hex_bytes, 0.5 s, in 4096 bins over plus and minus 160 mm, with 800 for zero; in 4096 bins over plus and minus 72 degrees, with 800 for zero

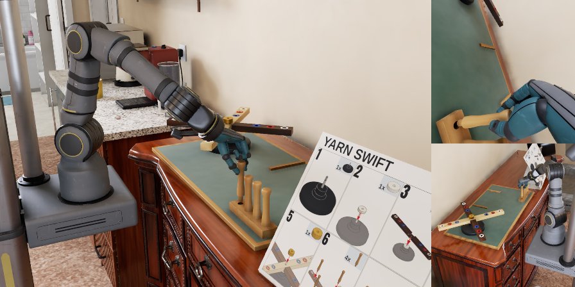R 50 443 1083, 29 94 -18, 74 -10 66, 3, tips 13 29 104, 13 52 105, 5 37 59. Base. Camera 565, -1 33 94, 100 2 0

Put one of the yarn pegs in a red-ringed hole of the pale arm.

A55B395717D280F762FFF7FC7FB80C8037EC8048018027DA800800800
